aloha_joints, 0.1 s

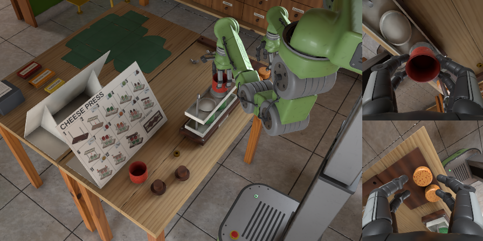R joints 42 -21 46 73 41 -121 -147, 341 -434 95, 0 0 -100, -84 55 0, 58, tips 19 -37 147, 18 37 146, -18 37 146, -18 -36 146. L joints -43 5 45 55 131 133 -55, 428 -126 183, 0 0 -100, 66 -75 0, 52, tips 19 34 146, 18 -34 146, -18 -34 146, -18 35 146. Torso joints 830. Base. Camera -14 878 1203, 35 -55 -76, -84 -54 0
[-0.748, 0.090, 0.787, 0.963, 2.290, 2.320, -0.953, 0.41, 0.019, 0.034, 0.146, 0.018, -0.034, 0.146, -0.018, -0.034, 0.146, -0.018, 0.035, 0.146, 0.731, -0.371, 0.804, 1.272, 0.714, -2.105, -2.572, 0.46, 0.019, -0.037, 0.147, 0.018, 0.037, 0.146, -0.018, 0.037, 0.146, -0.018, -0.036, 0.146, 0.830, 0.000, 0.000, 0.000]

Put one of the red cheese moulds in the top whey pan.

[-0.744, 0.085, 0.788, 0.966, 2.290, 2.320, -0.956, 0.29, 0.019, 0.015, 0.141, 0.018, -0.006, 0.138, -0.018, -0.006, 0.138, -0.018, 0.006, 0.138, 0.730, -0.373, 0.805, 1.274, 0.714, -2.105, -2.571, 0.46, 0.019, -0.037, 0.146, 0.018, 0.037, 0.146, -0.018, 0.037, 0.146, -0.018, -0.037, 0.146, 0.830, 0.000, 0.000, 0.000]
